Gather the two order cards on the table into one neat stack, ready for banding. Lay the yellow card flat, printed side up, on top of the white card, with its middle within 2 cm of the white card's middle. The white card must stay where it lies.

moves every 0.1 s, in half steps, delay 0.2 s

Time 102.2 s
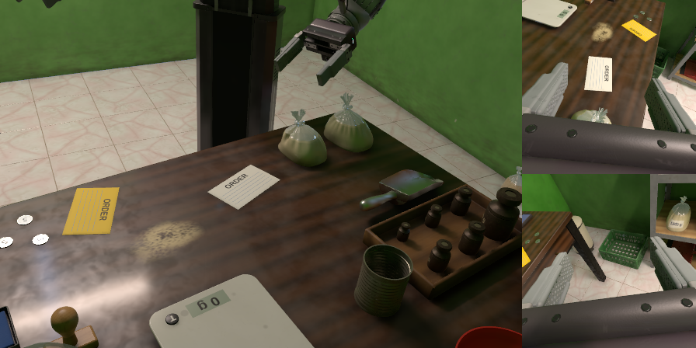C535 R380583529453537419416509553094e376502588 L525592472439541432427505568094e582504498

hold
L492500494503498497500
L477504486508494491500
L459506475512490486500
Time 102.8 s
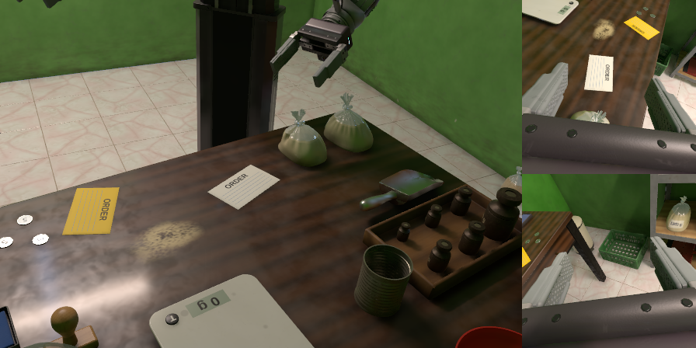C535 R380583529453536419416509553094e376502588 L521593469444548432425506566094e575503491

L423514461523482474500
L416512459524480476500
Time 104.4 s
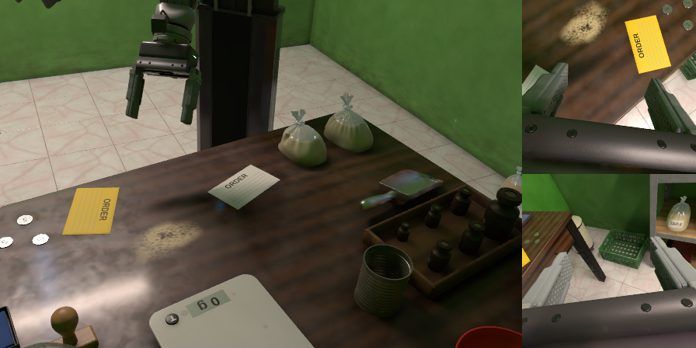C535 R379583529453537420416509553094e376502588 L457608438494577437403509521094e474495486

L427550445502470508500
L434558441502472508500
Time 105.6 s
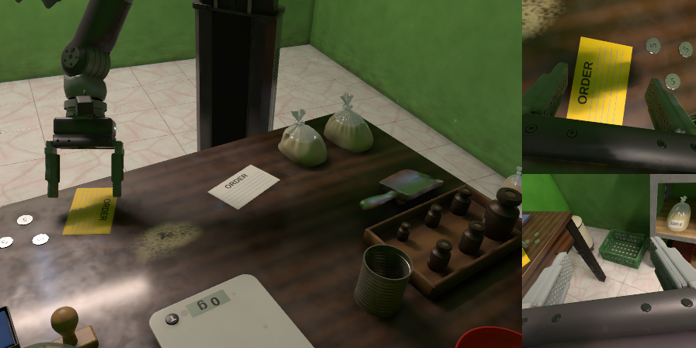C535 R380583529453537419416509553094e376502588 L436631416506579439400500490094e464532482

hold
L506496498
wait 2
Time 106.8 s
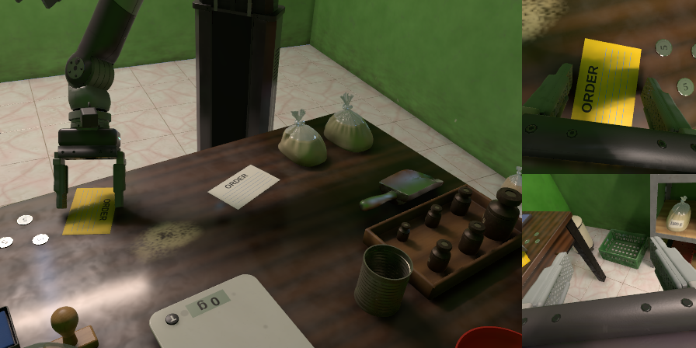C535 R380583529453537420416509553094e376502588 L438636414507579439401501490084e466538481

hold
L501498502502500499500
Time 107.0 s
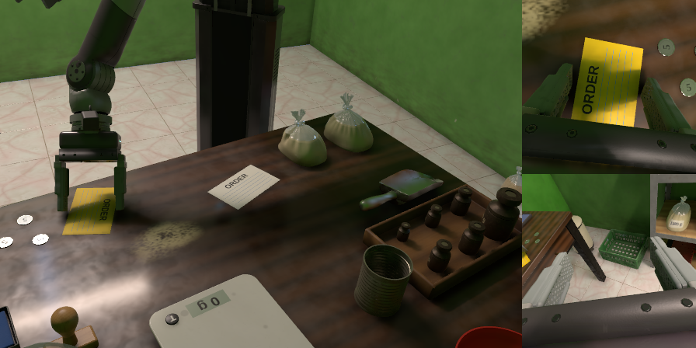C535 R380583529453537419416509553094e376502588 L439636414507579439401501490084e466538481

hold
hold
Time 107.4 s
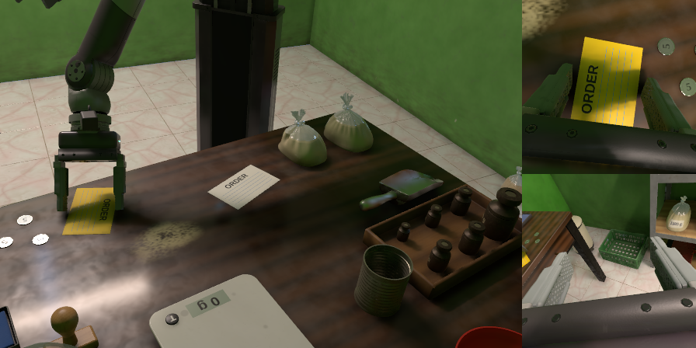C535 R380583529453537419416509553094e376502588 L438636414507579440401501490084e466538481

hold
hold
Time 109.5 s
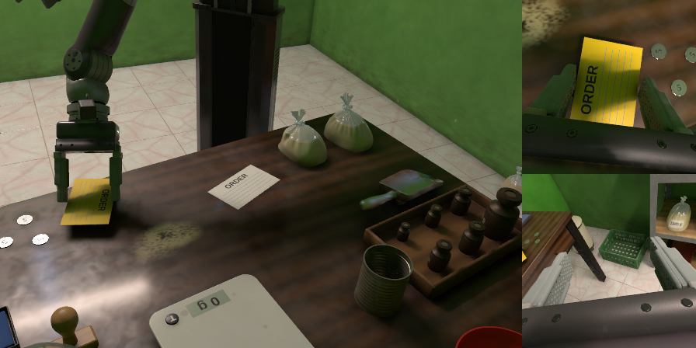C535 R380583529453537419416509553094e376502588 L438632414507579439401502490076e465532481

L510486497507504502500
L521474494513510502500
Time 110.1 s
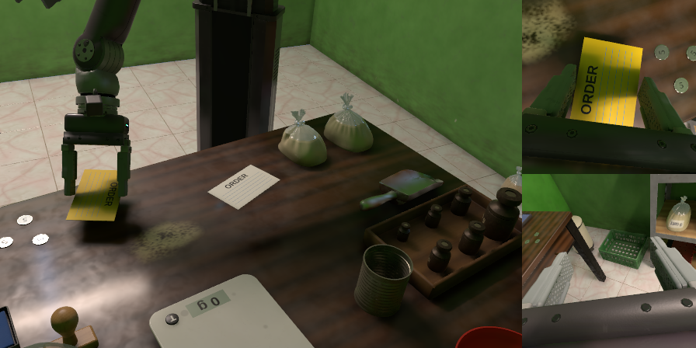C535 R380583529453537419416509553094e376502588 L446624413499587451400501504076e471520475

L579466511520534498500
L582472517516534497500
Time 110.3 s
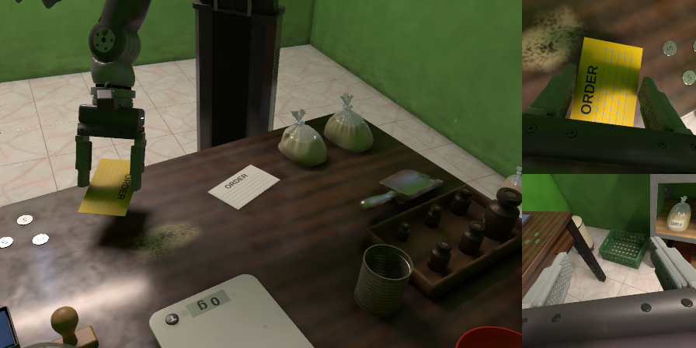C535 R380583529453537419416509553094e376502588 L452621414496590457401501513076e477512471

L586478522510538497500
L587486526503538497500
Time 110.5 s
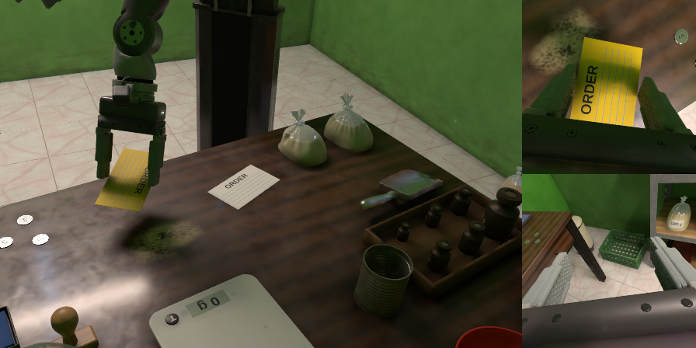C535 R380583529453537419416509553094e376502588 L460618415491592463403501525076e483506469

L578494528500534500500
L566500530496526501500
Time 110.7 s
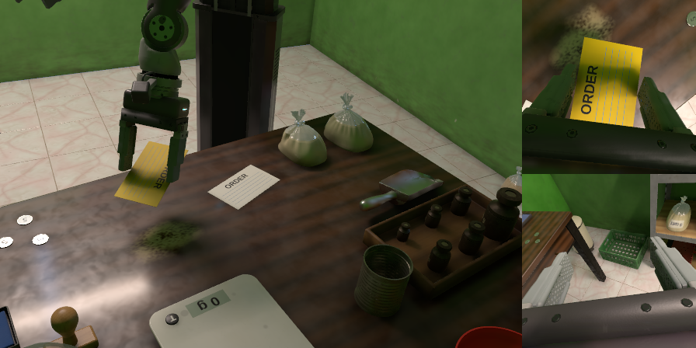C535 R380583529453537419416509553094e376502588 L470616418486593467409501541076e490502467

L559504530496522501500
L567510534493526504500
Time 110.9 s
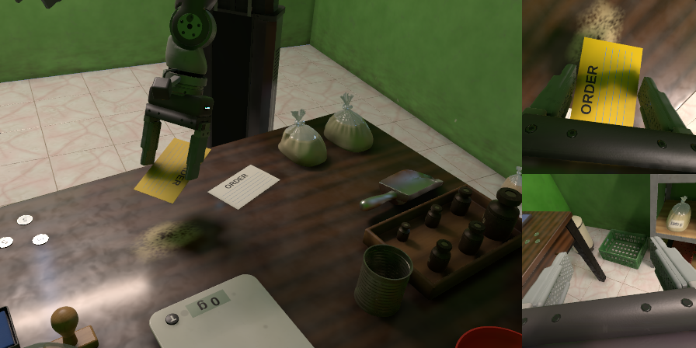C535 R380583529453537419416509553094e376502588 L475616419483592466412501547076e497502470

L577516541490530507500
L587524551486524510500
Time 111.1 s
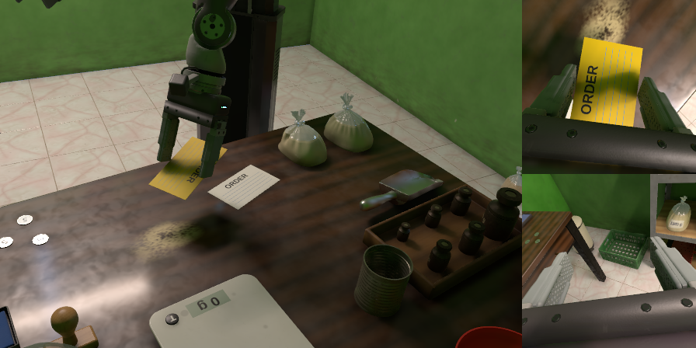C535 R379583529453537419416509553094e376502588 L481617422478591465417501555076e503503474

L590534560485512513500
L580542563485504513500e566550559
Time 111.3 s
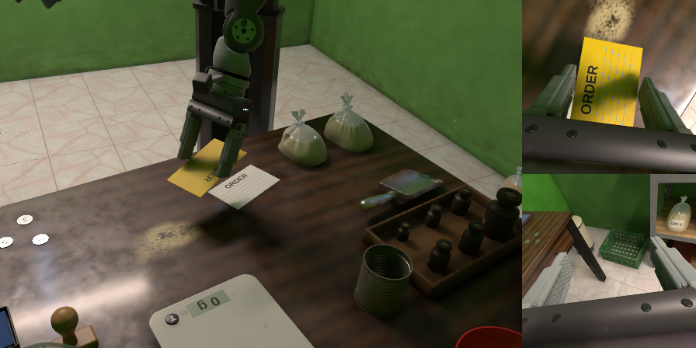C535 R380583529453537419416509553094e376502588 L492620428470588462423501564076e512507481

L569550561485500513500
L553546549488500510500e543538512
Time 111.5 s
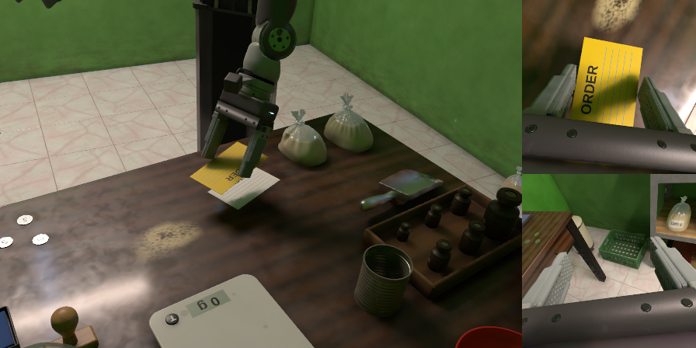C535 R380583529453537419416509553094e376502588 L498623433466585459423501564076e520512487

L535536538492500507500e532526494
L520524523495500504500e517518493
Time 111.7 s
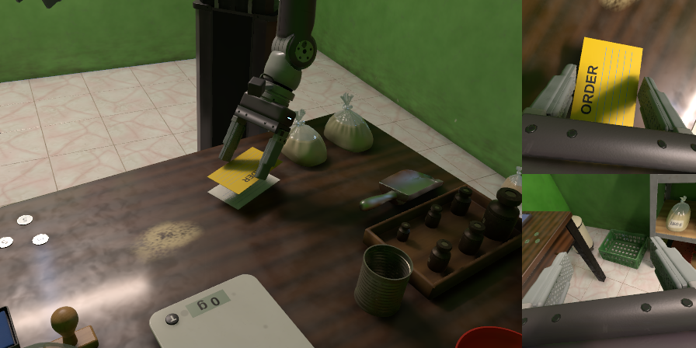C535 R380583529453537419416509553094e376502588 L504628439463581455423501564076e525516489

hold
hold
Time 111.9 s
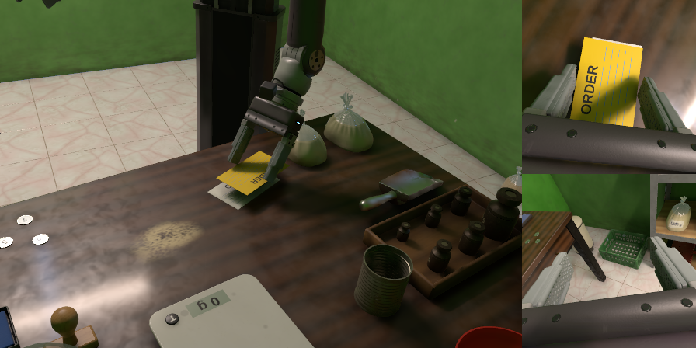C535 R380583529453537420416509553094e376502588 L506631441461579453423501564076e527519488

hold
hold
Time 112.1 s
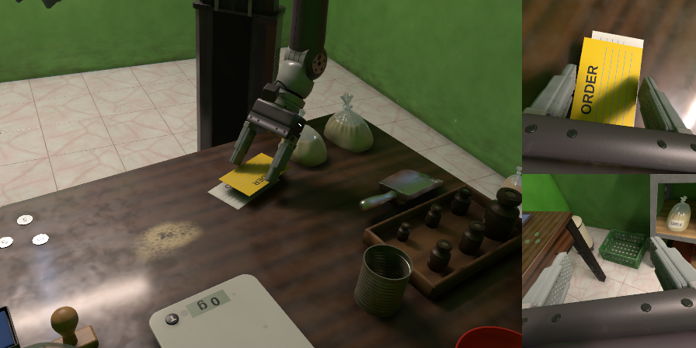C535 R380583529453537419416509553094e376502588 L506631441461579453423501564076e527519488

hold
hold
L500502500
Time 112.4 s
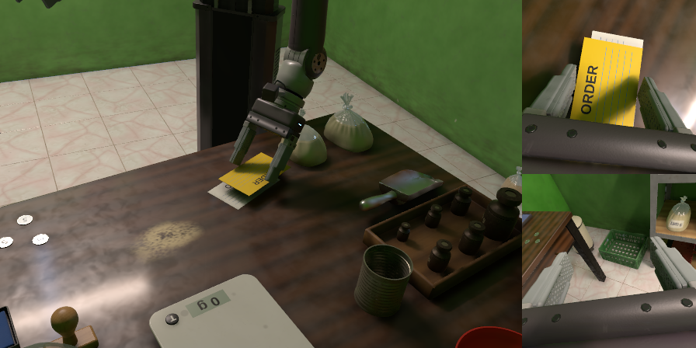C535 R380583529453537419416509553094e376502588 L506631441461579453423501564076e527519488

hold
L500500500
hold
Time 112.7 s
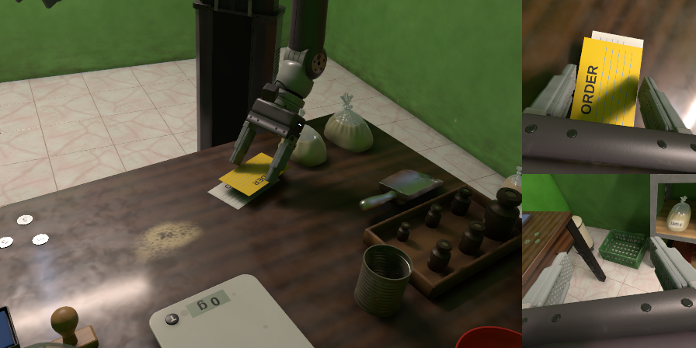C535 R380583529453537419416509553094e376502588 L506631441461579453423501564076e527519488

hold
L489506493500498500500
L479514487e483514480
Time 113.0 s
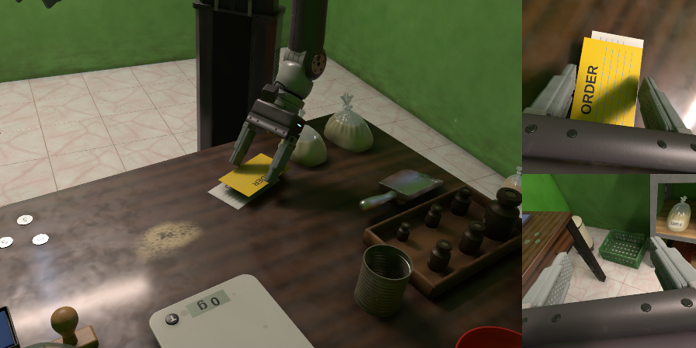C535 R380583529453537419416509553094e376502588 L506631441461579453423501564076e527519488

L477520486
L482520489e486516475
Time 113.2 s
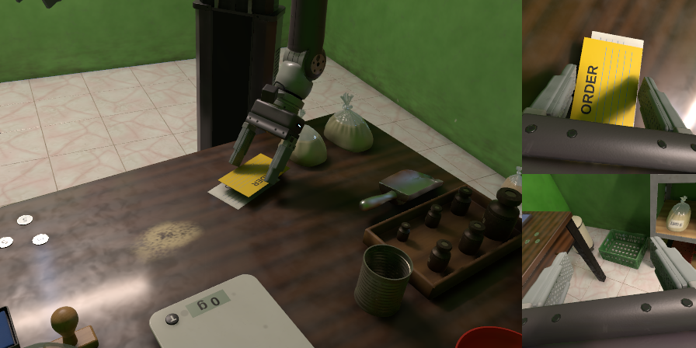C535 R380583529453537419416509553094e376502588 L504632440462579453423501564076e525520487

L490514495
hold
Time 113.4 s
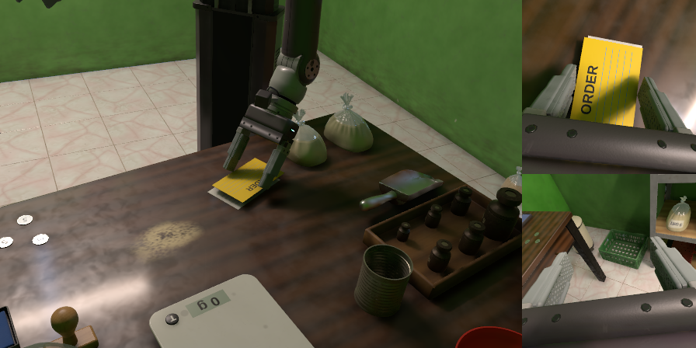C535 R380583529453537419416509553094e376502588 L502634439462579453423501564076e524522484

L501500502
hold
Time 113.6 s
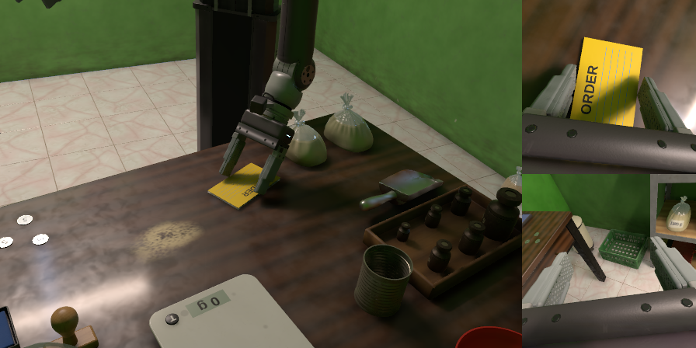C535 R380583529453537420416509553094e376502588 L501636438462579453423501564076e523523483

hold
hold
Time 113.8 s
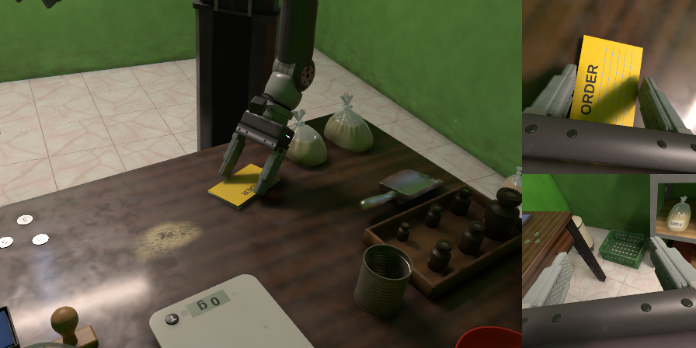C535 R380583529453537419416509553094e376502588 L501636438462579453423501564076e523523483

L500500500500498500511
hold
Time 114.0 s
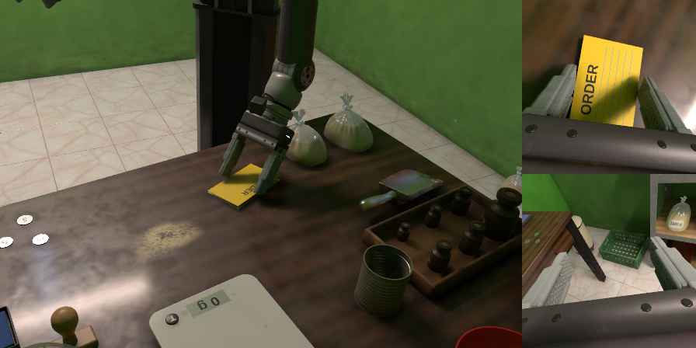C535 R380583529453537419416509553094e376502588 L501636438462579453423501563078e523523483

hold
hold
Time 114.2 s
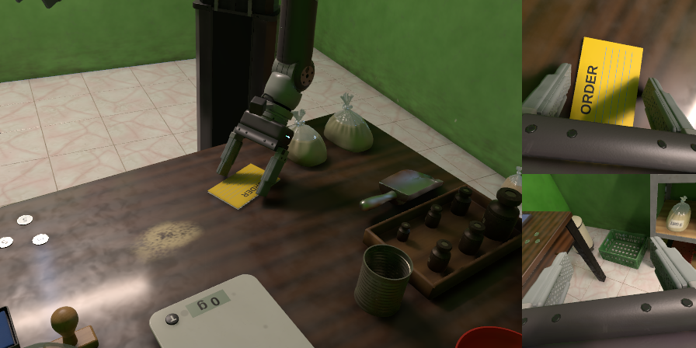C535 R380583529453537419416509553094e376502588 L501636438462579452422501563087e523523484

L502490501500500500507
L503474503e503474495
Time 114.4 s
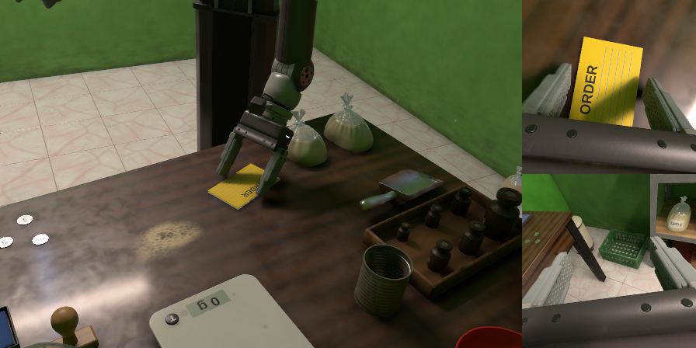C535 R380583529453537419416509553094e376502588 L501636438462579452422501563087e523523484

L506456506
L510438512
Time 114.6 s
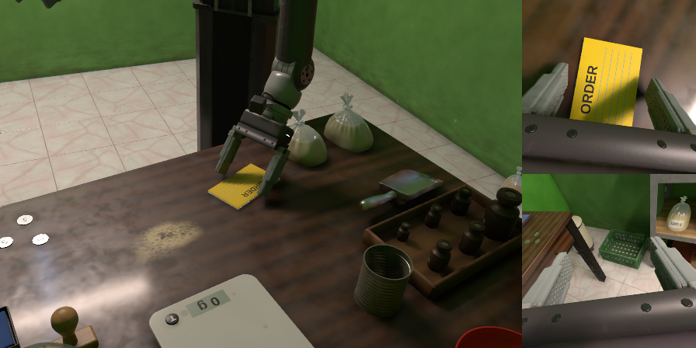C535 R380583529453537419416509553094e376502588 L501634439462579452422501563094e523521484

L514432519
L517432522
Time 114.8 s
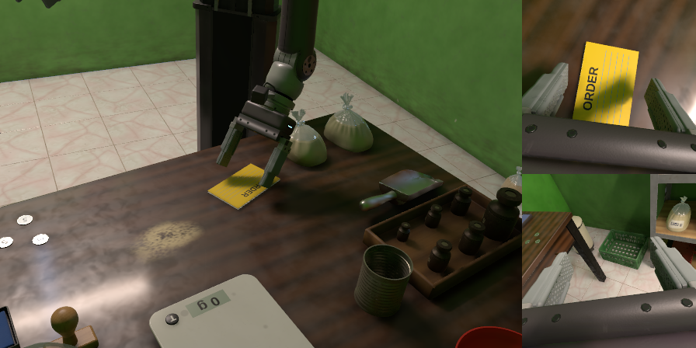C535 R380583529453537419416509553094e375502588 L503626440463579452422501563094e524515484

L517444522
L514460517
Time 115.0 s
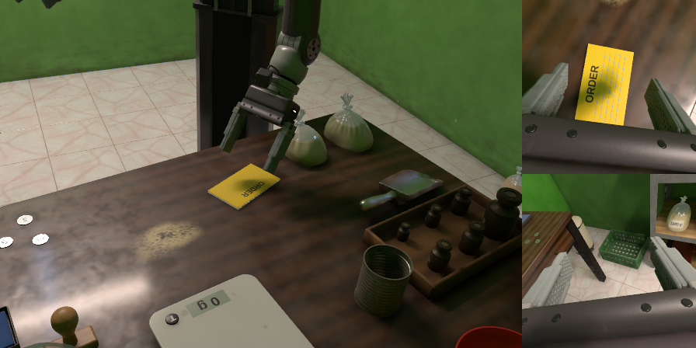C535 R380583529453537419416509553094e375502588 L504620442463579452422501563094e525508487

L509476510
L506488505
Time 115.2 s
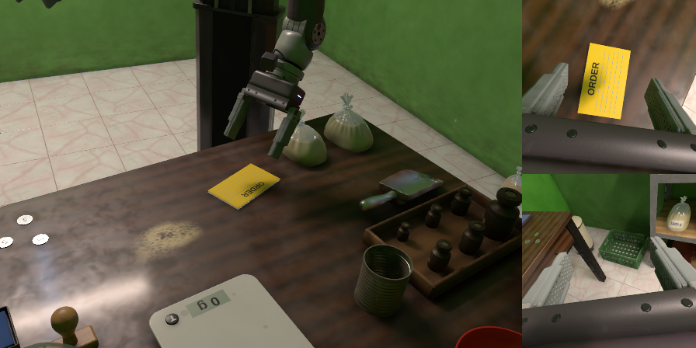C535 R380583529453537419416509553094e375502588 L505616444462579452422501563094e526503489

hold
hold
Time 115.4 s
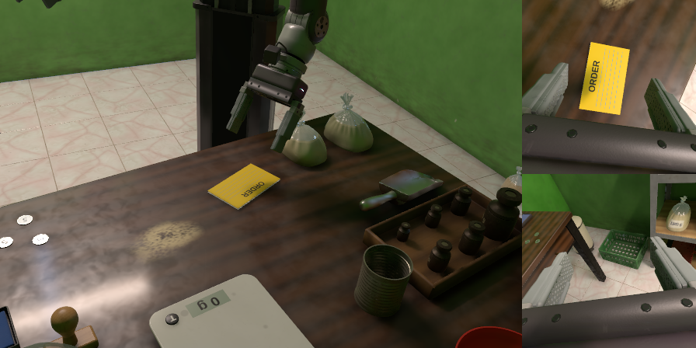C535 R380583529453537419416509553094e375502588 L506614444462579452422501563094e527502489

hold
hold
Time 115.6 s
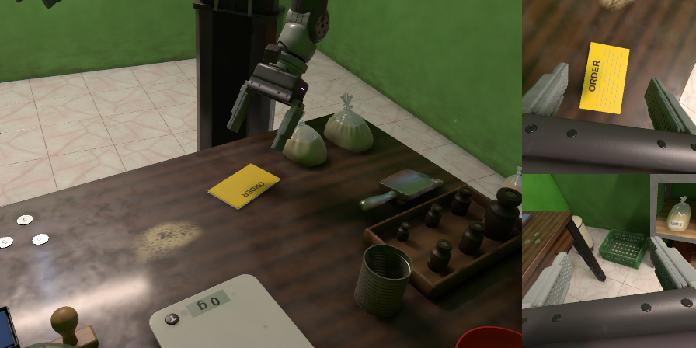C535 R380583529453537419416509553094e375502588 L506615444462579452422501563094e527502489

hold
hold
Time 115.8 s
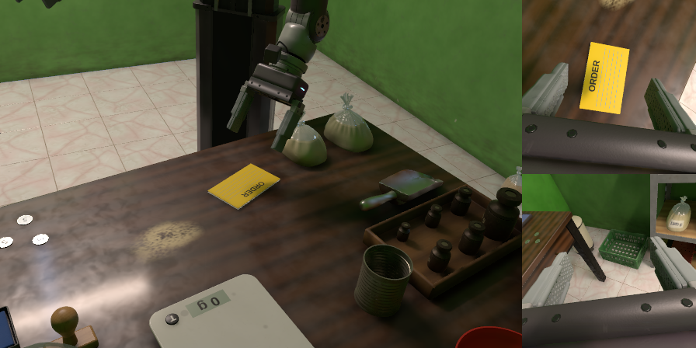C535 R380583529453537419416509553094e375502588 L506615444462579452422501563094e527502489

hold
hold
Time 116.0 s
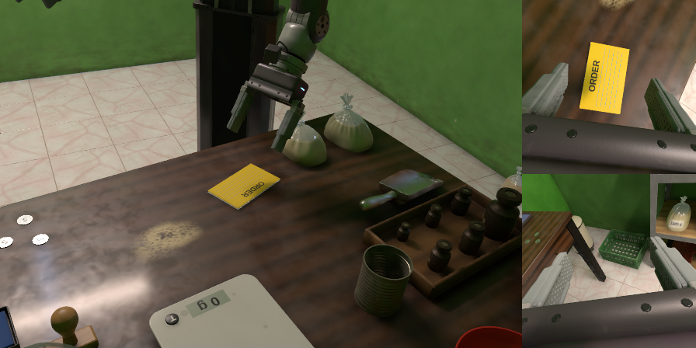C535 R380583529453537419416509553094e375502588 L506615444462579452422501563094e527502489

hold
hold
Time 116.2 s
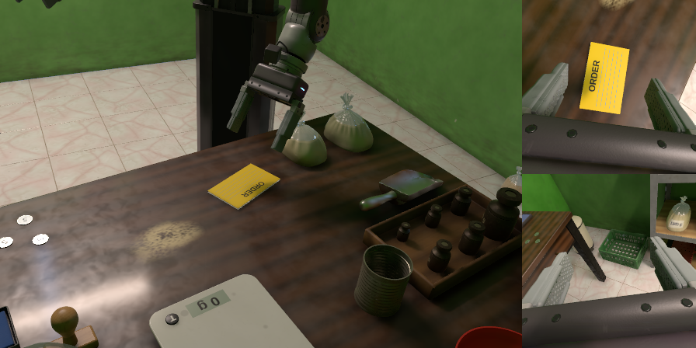C535 R380583529453537419416509553094e375502588 L506615444462579452422501563094e527502489

done
